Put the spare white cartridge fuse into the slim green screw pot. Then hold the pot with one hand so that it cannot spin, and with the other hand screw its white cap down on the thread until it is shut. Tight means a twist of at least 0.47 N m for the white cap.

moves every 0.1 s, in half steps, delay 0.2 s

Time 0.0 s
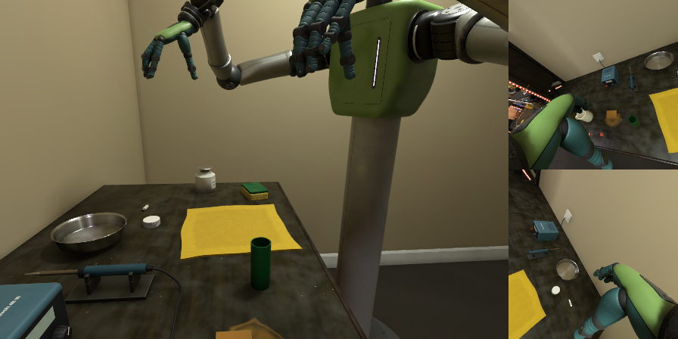C516 R448491438501600500419501441096t515488623i521606624m504606625r487607622l472604602e477486525 L526494356500600500581500559096t515512623i521394624m504394625r487393622l472396602e612490340

hold
Rm500498500
Ri498500500m500481499r500489501l500498501
Ri496500500m500456485r500458494l502476507
Ri495500500m502445462r502437467l506446496
Rm502458456r503449447l507439468
Ri498500500m502482468r502476456l504462454
Rr501496479l502488463
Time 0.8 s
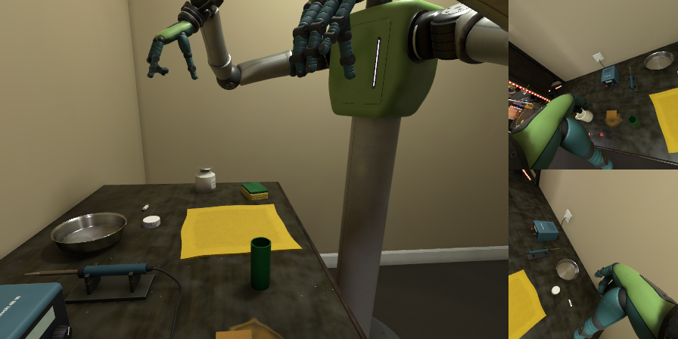C516 R448491438501600500419501441074t515488623i516605624m505548591r489543591l477550598e477486525 L526494356500600500581500559096t515512623i521394624m504394625r487393622l472396602e612490340

Rm500499494l500500483
Ri500499500m500500496r500501495l501500494
R496514500500504500500t500506501i500494501
R488538500500510500500t500511501i500489501
R480566502500516500500t500512501i499485498r500500499
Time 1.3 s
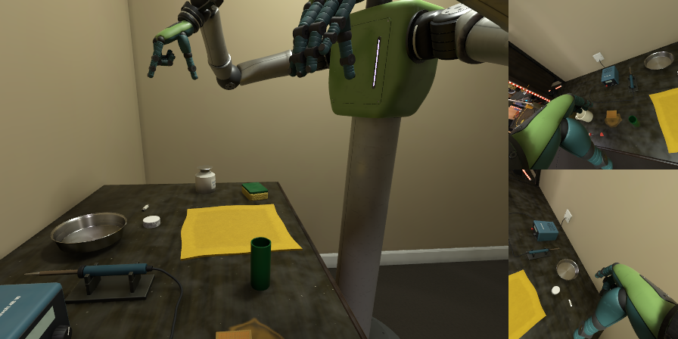C516 R448491438501600500419500442071t515488623i516604624m506544575r490540568l479539560e477486525 L526494356500600500581500559096t515512623i521394624m504394625r487393622l472396602e612490340

R474588503500520500500t500511499i499486492
R469602501500524500500t500511494i500487485
R466608501500526500500t500513485i501489485
R467610502501526502500t501511484i502490491
R467610502501526502500t501508488i502490497e517540497
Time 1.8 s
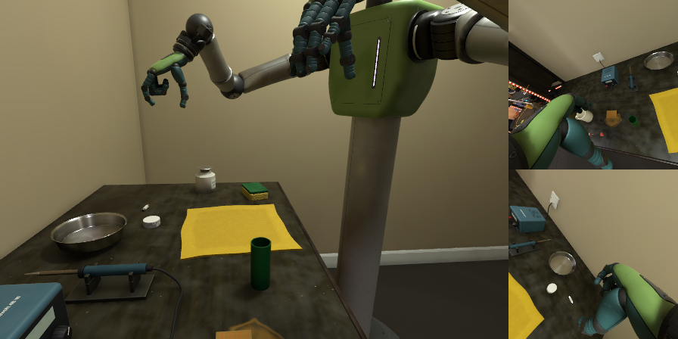C516 R442512438501600500410501457040t515507621i515581614m506544575r490540566l479539559e479495527 L526494356500600500581500559096t515512623i521394624m504394625r487393622l472396602e612490340

R467612502500526500500t501510495i501494500e517538493
R466608501498526501500t501510498i501495500e517538486
R467608502499526503500t499502499i500496499m500500499e519538480
R467608502501526502500t500505498i501490496m500500497r500500497l500501498e519536473
R467604502501526502500t500499500i500499500m500499500r500499500l500501500e518532467
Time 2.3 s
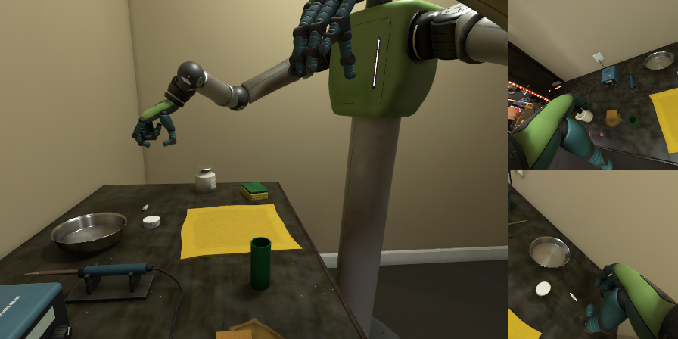C516 R432542439501600500402501480018t517523607i517569608m506544575r490540566l479539559e484506525 L526494356500600500581500559096t515512623i521394624m504394625r487393622l472396602e612490340

R468594500499524503500t501502500m500500501r500500501l500500501e516526463
R470578500498520501500t500501500i500500501m500500501r500500501l500500501
R474556503500516500500t500508498i501492497m500500497r500501498l500500498
R480530502501510502500t500501500i500499500m501500500r500501500l501500500
R493510499i499504501m500500501r500500501l500500501
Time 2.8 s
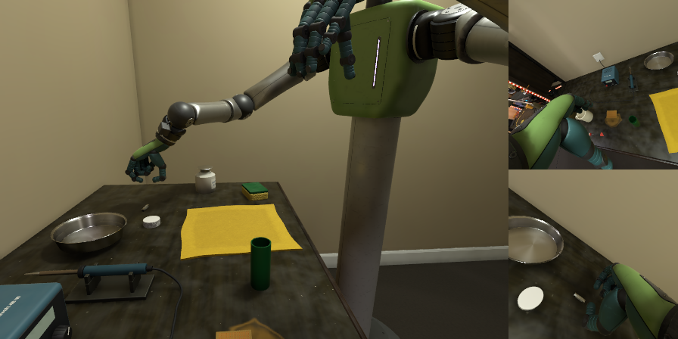C516 R424568439501600500400501502014t517525606i518566607m506544574r490540566l479539559e489514516 L526494356500600500581500559096t515512623i521394624m504394625r487393622l472396602e612490340

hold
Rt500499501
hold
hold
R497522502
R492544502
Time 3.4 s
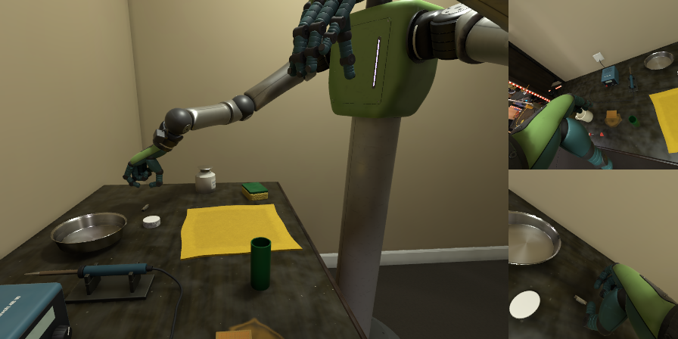C516 R422570439500600500400500505014t517526606i517568608m506543574r490540566l478539560e489515514 L526494356500600500581500559096t515512623i521394624m504394625r487393622l472396602e612490340

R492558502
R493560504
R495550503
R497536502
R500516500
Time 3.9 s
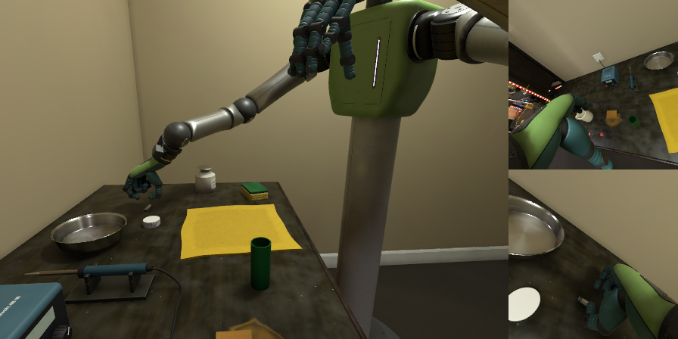C516 R421581440500600500400500505014t517526607i517568608m506543574r490540566l478539560e492517510 L526494356500600500581500559096t515512623i521394624m504394625r487393622l472396602e612490340

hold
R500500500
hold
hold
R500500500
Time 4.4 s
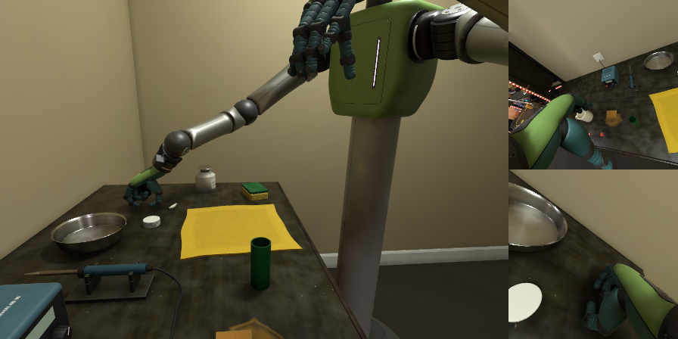C516 R421586440500600500400500505014t517526607i517568608m506543574r490540566l478539560e493519509 L526494356500600500581500559096t515512623i521394624m504394625r487393622l472396602e612490340

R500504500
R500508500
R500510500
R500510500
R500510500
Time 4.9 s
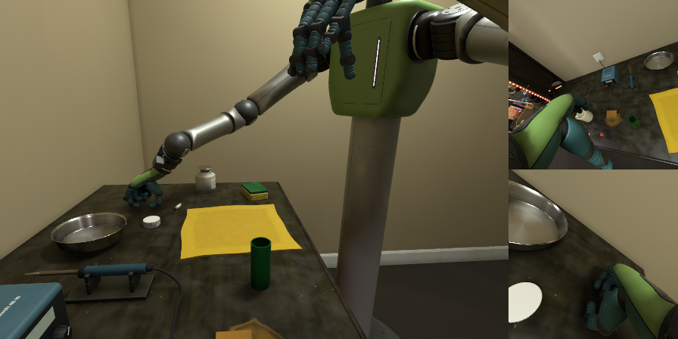C516 R421587440500600500400500505014t517526607i517568608m506543574r490540566l478539560e493519508 L526494356500600500581500559096t515512623i521394624m504394625r487393622l472396602e612490340

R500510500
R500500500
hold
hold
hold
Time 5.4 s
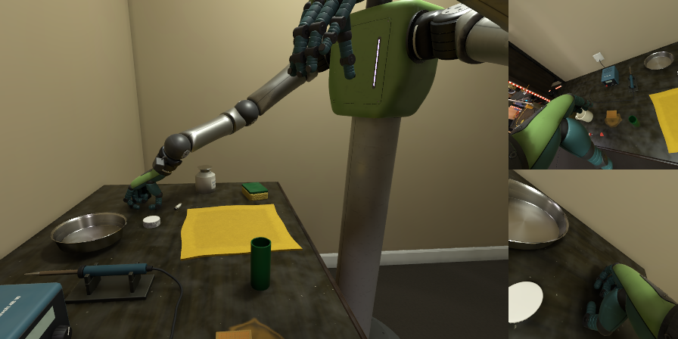C516 R420588440500600500400500505014t517526606i517568608m506543574r490540566l478539560e493519508 L525494356500600500581500559096t515512623i521394624m504394625r487393622l472396602e612490340

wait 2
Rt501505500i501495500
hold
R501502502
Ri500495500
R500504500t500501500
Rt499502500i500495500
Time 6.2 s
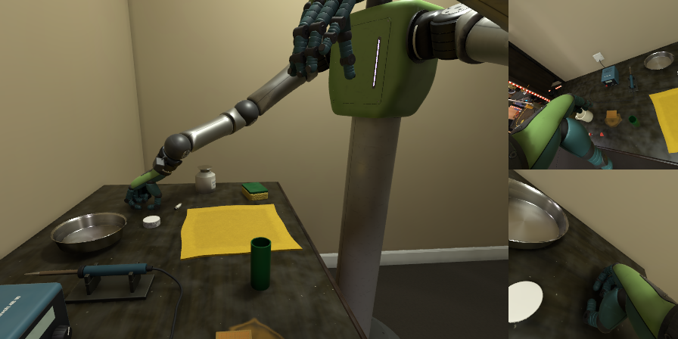C516 R421588440500600500400500505007t518531606i518562607m506543574r490540566l478539560e493519508 L526494356500600500581500559096t515512623i521394624m504394625r487393622l472396602e612490340

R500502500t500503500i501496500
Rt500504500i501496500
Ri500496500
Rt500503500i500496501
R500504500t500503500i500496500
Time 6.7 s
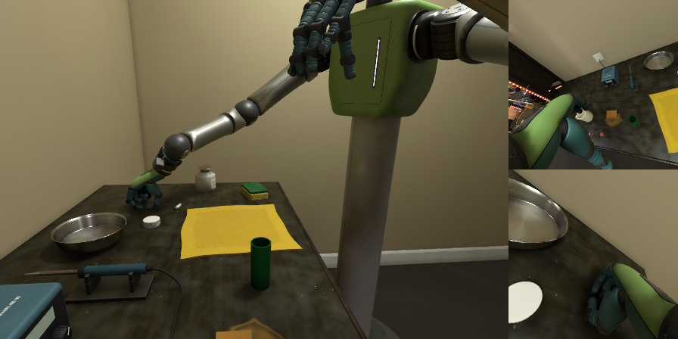C516 R420588440500600500400500505000t518535606i519557607m506543574r490540566l478539560e493519508 L526494356500600500581500559096t515512623i521394624m504394625r487393622l472396602e612490340

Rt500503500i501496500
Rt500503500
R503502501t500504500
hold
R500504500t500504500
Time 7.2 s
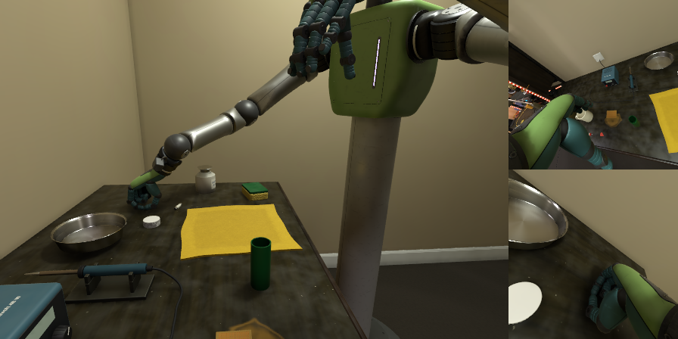C516 R420588440500600500400500505000t518539606i520552607m506543574r490540566l478539560e493519508 L526494356500600500581500559096t515512623i521394624m504394625r487393622l472396602e612490340

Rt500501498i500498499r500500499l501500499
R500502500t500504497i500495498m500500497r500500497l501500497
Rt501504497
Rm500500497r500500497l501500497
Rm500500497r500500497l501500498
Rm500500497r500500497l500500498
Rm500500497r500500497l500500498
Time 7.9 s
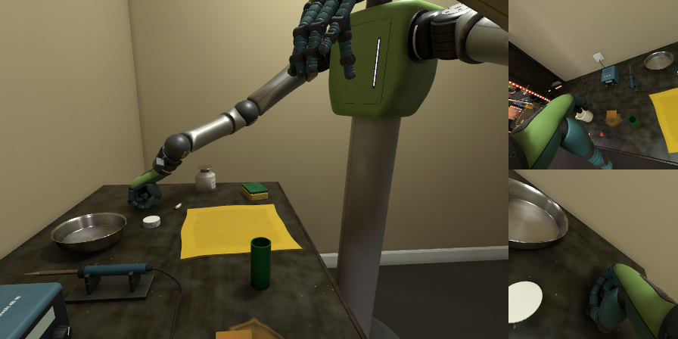C516 R420588440500600500400500505000t517540606i519551607m506543571r490540563l479539556e493519508 L526494356500600500581500559096t515512623i521394624m504394625r487393622l472396602e612490340

R503490501500502500500t501503498i501498498
R507466501t500497500i499505500m500500502r500500501l500500501
R524444503500506500500t500489501i498513501m500500505r500501504l500500504
R558436505499514498500t500487501i498516501m500500505r500500504l500499503
R583442509499520498500t500489501m500499503l500499503
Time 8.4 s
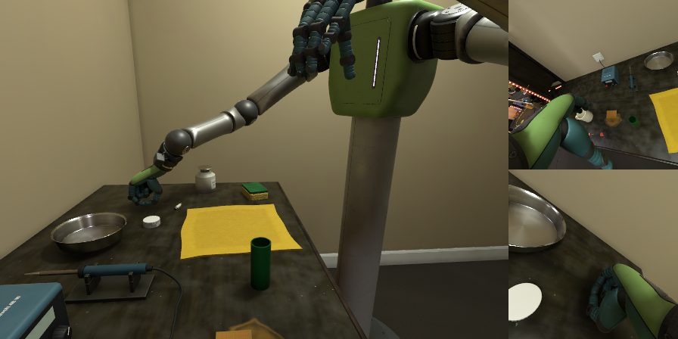C516 R422583440500600500400500506000t518539606i519553607m506543569r490540561l479539555e493519510 L525494356500600500581500559096t515512623i521394624m504394625r487393622l472396602e612490340

R594452509500522500500m500500502r500500502l500500502e510516534
R587468509500520500500t500498500e511514524
R567482506499514498500r500500502
R543492503501508497500
R522498502
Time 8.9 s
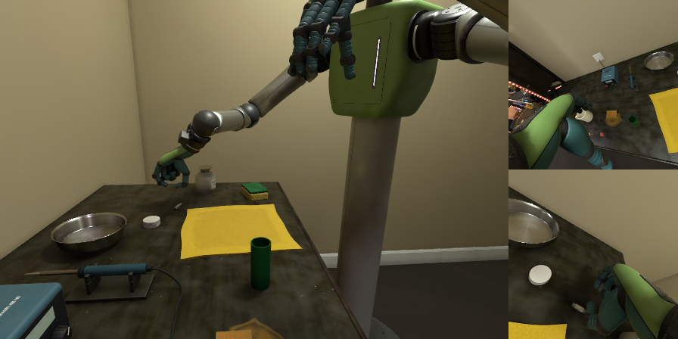C516 R443570443499600499403500523014t518526607i518568608m506543574r490540565l478539559e495522519 L526494356500600500581500559096t515512623i521394624m504394625r487393622l472396602e612490340

hold
hold
R497524499
R495546498
R495560498
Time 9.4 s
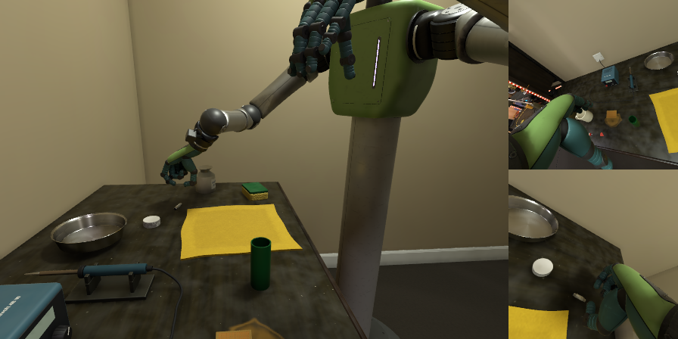C516 R447570443500600500403500525014t518526607i517568608m506543574r490540566l478539559e496524520 L526494356500600500581500559096t515512623i521394624m504394625r487393622l472396602e612490340

R495564498
R497552499
R498536501
R500518500
hold
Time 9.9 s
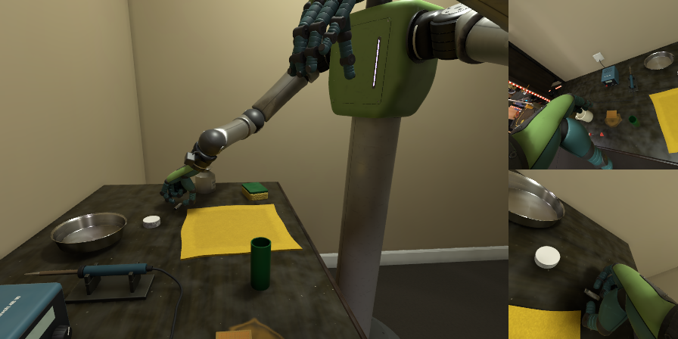C516 R446585443501600500403501525014t518526607i518568608m506543574r490540566l478539559e499527517 L526494356500600500581500559096t515512623i521394624m504394625r487393622l472396602e612490340

R500500500
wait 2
R500504500
R500508500
R500510500
R500510500
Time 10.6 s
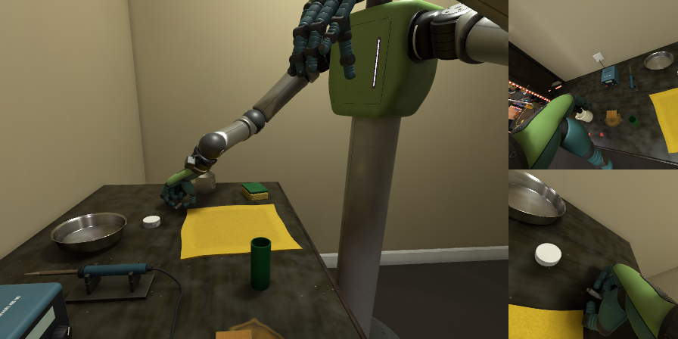C516 R446587443500600500403500525014t518526607i518568608m506543574r490540566l478539559e500528517 L526494356500600500581500559096t515512623i521394624m504394625r487393622l472396602e612490340

R500500500
hold
hold
hold
hold
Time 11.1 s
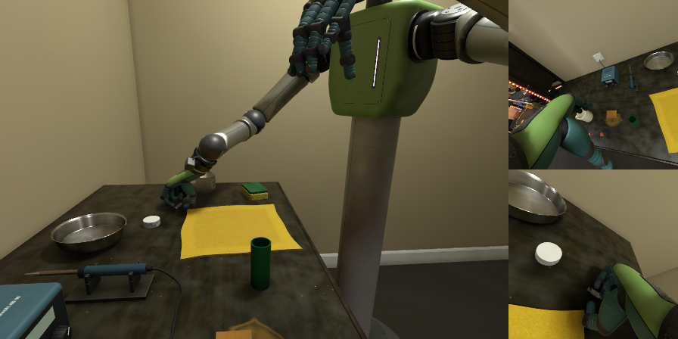C516 R446588443500600500403500525014t517526607i518568607m506543574r490540566l478539559e500528517 L526494356500600500581500559096t515512623i521394624m504394625r487393622l472396602e612490340

Ri499500501
Rt500502500i499499501
Rt500505500i500495500
hold
Ri501495500
Rt500502500i501495500
Ri500495500
Rt500502500i500495500
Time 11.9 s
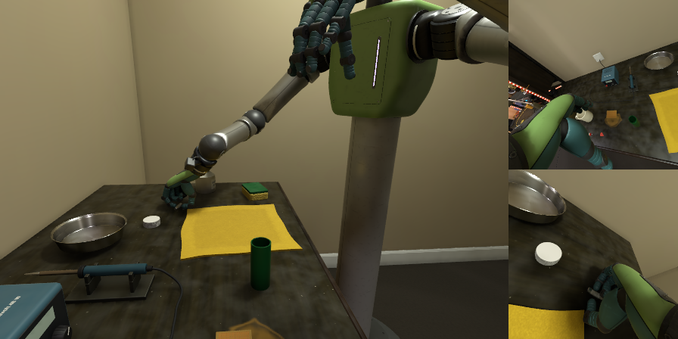C516 R446588443500600500403500525006t517531607i518562608m506543574r490540566l478539559e500528517 L526494356500600500581500559096t515512623i521394624m504394625r487393622l472396602e612490340

Rt500503500i500495500
Rt500503500i500495500
Rt500503500i500495500
Rt500499499i500499499
R502504499t501502498i501498498m500500499r500500498l500500499
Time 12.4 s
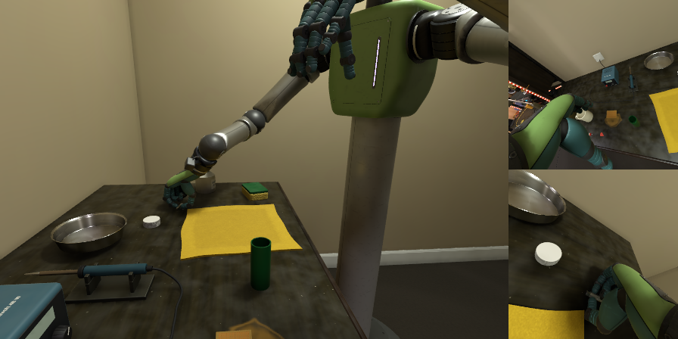C516 R446588443500600500403500525000t517534607i519556608m506543574r490540566l478539559e500528517 L526494356500600500581500559096t515512623i521394624m504394625r487393622l472396602e612490340

Rt501504497i501497497m500500497r500500497l501500497
hold
Ri500496499m500500497r500500497l501501497
Rm500500497r500500497l501501498
Rm500500497l500500498
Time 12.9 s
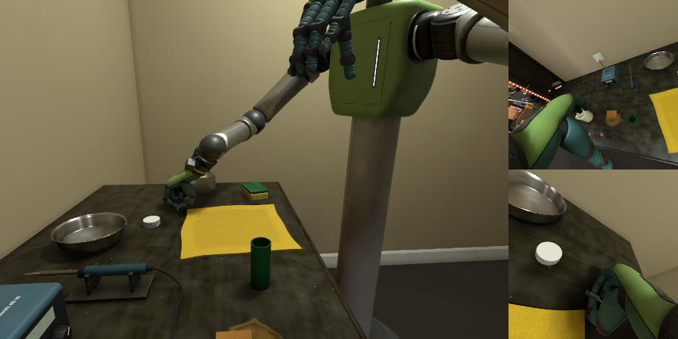C516 R446588443500600500403500525000t518535606i519555607m506543571r491540563l479539557e500528517 L526494356500600500581500559096t515512623i521394624m504394625r487393622l472396602e612490340

Rt500504499m500500497r500500497l500500498
hold
Ri501495498m500500497r499500497l500501498
hold
Rm500500497r500501498l500501498
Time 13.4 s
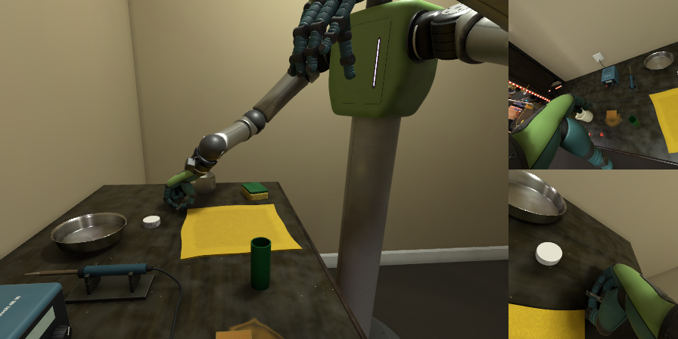C516 R446588443500600500403500525000t518535606i519555607m507544567r491540559l479540554e500528517 L526494356500600500581500559096t515512623i521394624m504394625r487393622l472396602e612490340

hold
hold
R500490500m500501499r499501499l500501499
R500474500
R501456497498500501500
R507446492494498501500r500502499
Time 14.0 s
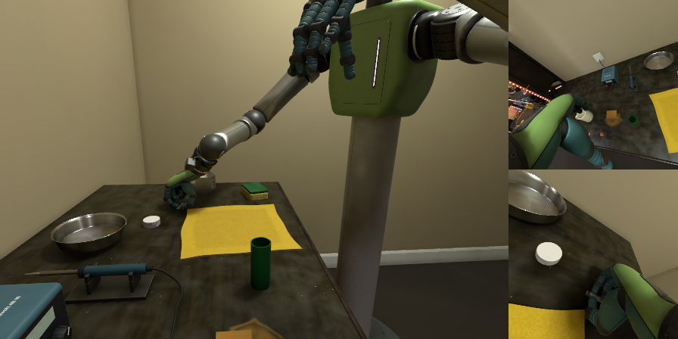C516 R446587443501600500403501525000t518535606i519554608m507544564r490541557l478541551e500528517 L526494356500600500581500559096t515512623i521394624m504394625r487393622l472396602e612490340

R512430484488496500500
R517414477482494501500e486486517
R527408462478492501500e488488511
R535412448473490501500e494494501
R548436430469490501500e505506488
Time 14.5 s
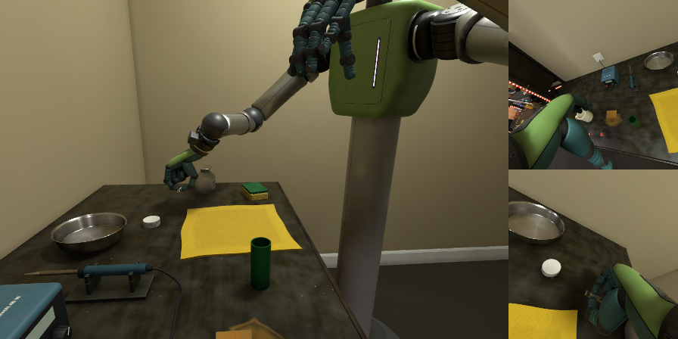C516 R448570439500600491403502523000t518535606i519554608m507544563r490543556l478542551e498526520 L525494356500600500581500559096t515512623i521394624m504394625r487393622l472396602e612490340

R558464415466490501500
R563484408466488501500
R564492405466488501500
R566494404464488502500e530526467
R566494404464488502500e530522467
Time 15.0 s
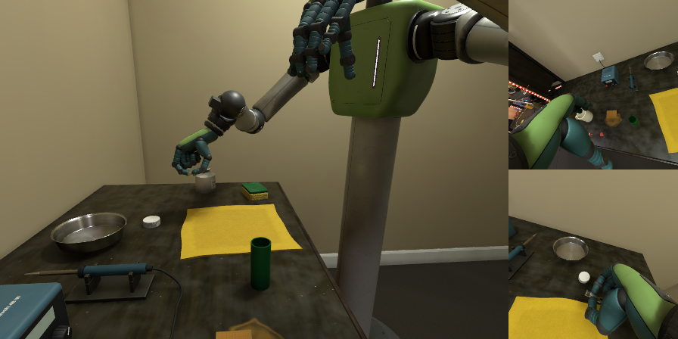C516 R462555419501593464401506512000t518535606i519554608m507545563r490543556l478542551e500528516 L526494356501600500581500559096t515512623i521394624m504394625r487393622l472396602e612490340

R564494405464488502500e533524465
R562496406464488502500e538524465
R564500405457486501500e543526469
R562504406453484501500e550528475
R558510411451484502500e554530474
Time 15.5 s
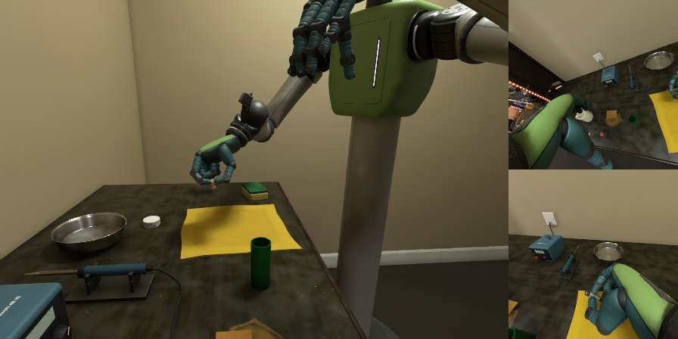C516 R479553392506576436400506499000t518535606i519554608m507545563r490543556l478542551e509535507 L526494356501600500581500559096t515512623i521394624m504394625r487393622l472396602e612490340

R555514417451484502500e560528471
R544518435460488502500e557524475
R530522456471492502500e549518477
R515518478485496502500
R505510493494498501500
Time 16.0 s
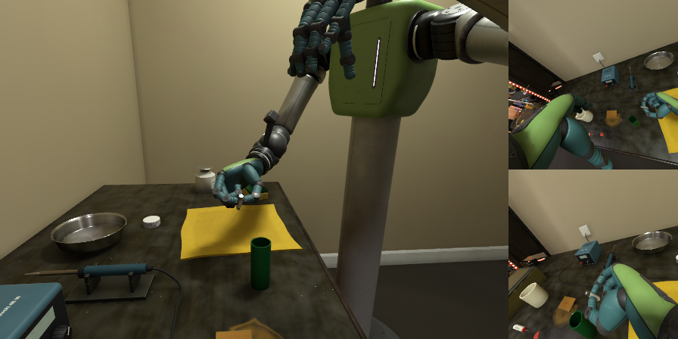C516 R495554368516544411401502483000t518535606i519554608m507545563r490543556l478542551e523542499 L526494356500600500581500559096t515512623i521394624m504394625r487393622l472396602e612490340

hold
R498500501
hold
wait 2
Re481492503
Re457482505
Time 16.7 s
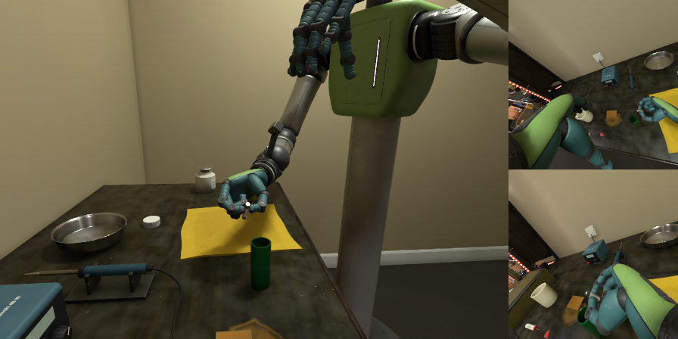C516 R497556365517537409402500481000t518535606i519554608m507545563r490543556l478542551e528543497 L526494356500600500581500559096t515512623i521394624m504394625r487393622l472396602e612490340

Re447474507
Re443468504
Re444466502
Re444462499
R502502495499500498500e457466492
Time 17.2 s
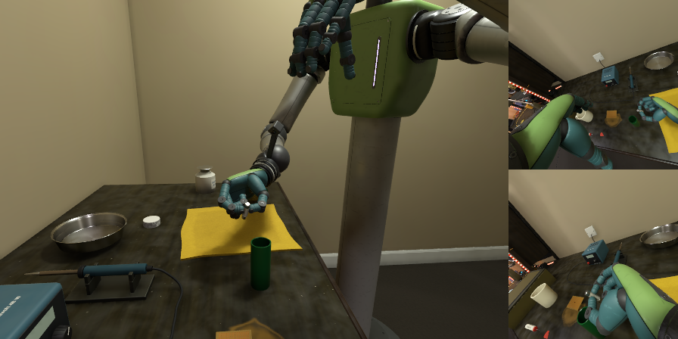C516 R497556365517537409402499482000t518535606i519554608m507545563r490543556l478542551e514536498 L526494356500600500581500559096t515512623i521394624m504394625r487393622l472396602e612490340

R510504476494500497500e492486477
R519508460489500497500e530508463
R526512451487500498500e544514455
R524516452487500498500e543508453
R519522460490500499500e533502456
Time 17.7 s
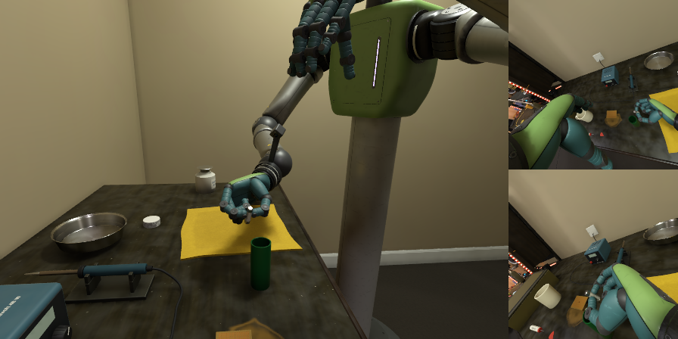C516 R499556360517533407402500482000t518535606i519554608m507545563r490543556l478542551e512533493 L526494356500600500581500559096t515512623i521394624m504394625r487393622l472396602e612490340

R514530472495500498500e524498466
R508532486e523504480
R503528496e529512491
R500516500
hold
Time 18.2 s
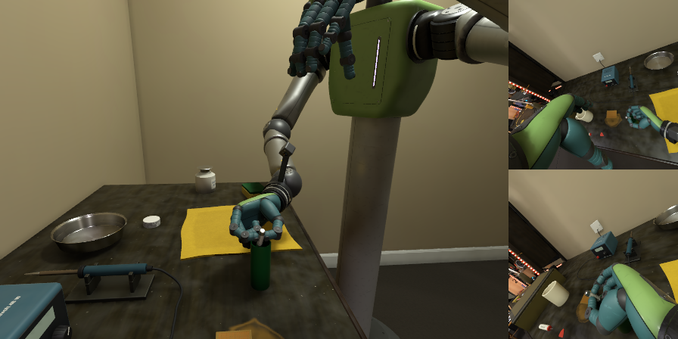C516 R504563351518526405402500481000t518535606i519554608m507545563r490543556l478542551e521534483 L525494356500600500581500559096t515512623i521394624m504394625r487393622l472396602e612490340

hold
hold
Rt499502499i500498499
Rt500499500i500501500
hold
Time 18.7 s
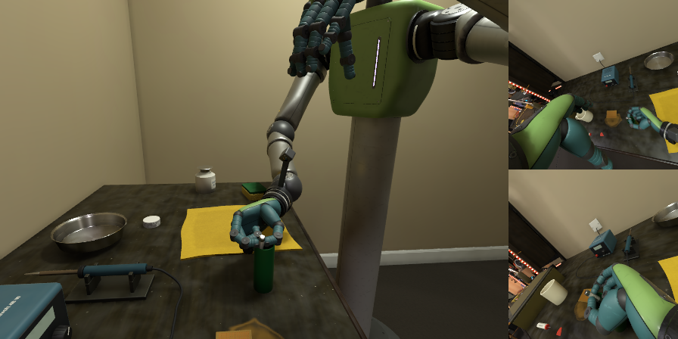C516 R504565351518526405402500481000t519535606i519554608m507545563r490543556l478542551e524535483 L526494356500600500581500559096t515512623i521394624m504394625r487393622l472396602e612490340

Rt500498500i500502500
Rt500497500i500502500
Rt500496501i500504500
Rt498491501i498512500m500499505r500499502l500499501
Rt497491500i498510500m500500506r500498506l501498505
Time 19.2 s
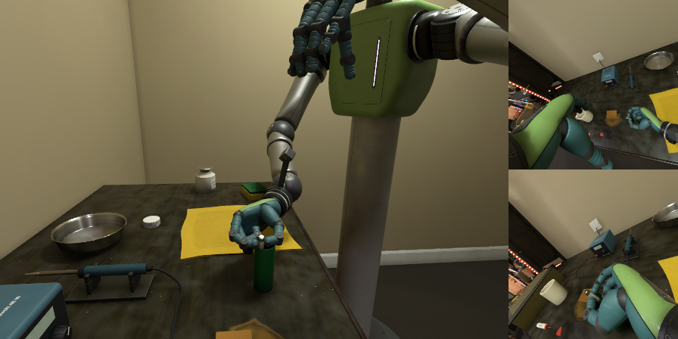C516 R504565351518526405402500482004t519532606i519557608m507545563r490543556l478542551e524535483 L526494356500600500581500559096t515512623i521394624m504394625r487393622l472396602e612490340

Rt497491499m500500506r500499505l500498504
Rt497494499m500500506r500499503l501498506
R500492500m500499505r500498503
R500478500t497500500r500498504l501500504e479490503
R500464500498500501500t499502500m500500502r500499503l500500502e461478503
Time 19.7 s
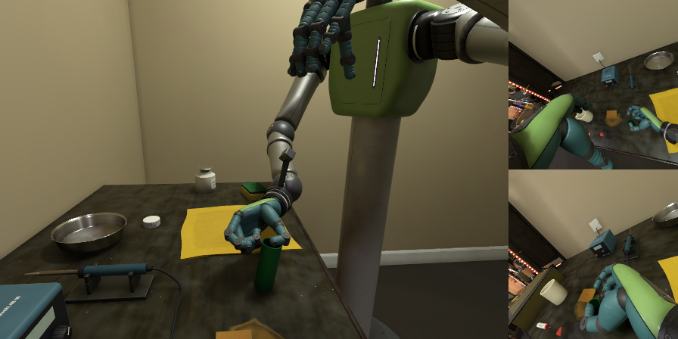C516 R504565351518526405402500482020t518520606i517567608m507544570r490541561l478540555e524535483 L526494356500600500581500559096t515512623i521394624m504394625r487393622l472396602e612490340

R500454500t501506500r500500502e454472503
R500464500t502506500r500501501e467478502
R500484500r500501501
Rr500501501
hold
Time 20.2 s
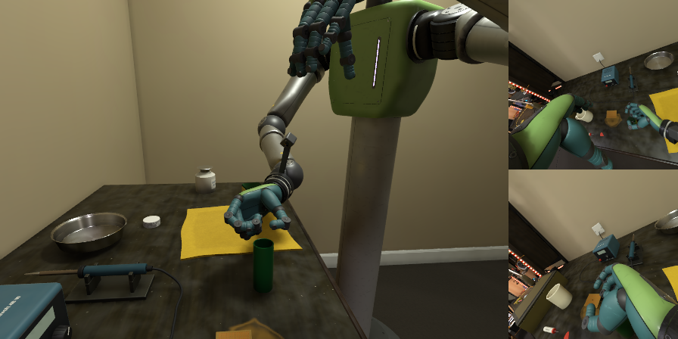C516 R504556351518525405402500482016t517524606i517567608m507543574r490539565l478539559e515531484 L526494356500600500581500559096t515512623i521394624m504394625r487393622l472396602e612490340

hold
hold
hold
hold
hold
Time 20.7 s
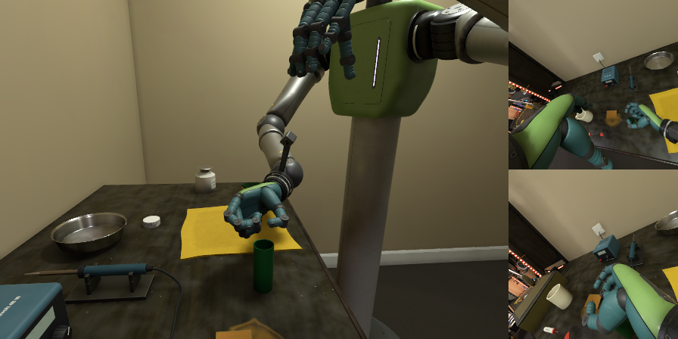C516 R504556351518525405402500482014t517526606i517567608m507544574r490540566l478539559e515530484 L526494356500600500581500559096t515512623i521394624m504394625r487393622l472396602e612490340

Rt500499502i499502503
Rt501493510i498510511
Rt501480517i498524517
Rt501470515i499532512
Rt498470507i500525504
hold
Rt497492499i500504499
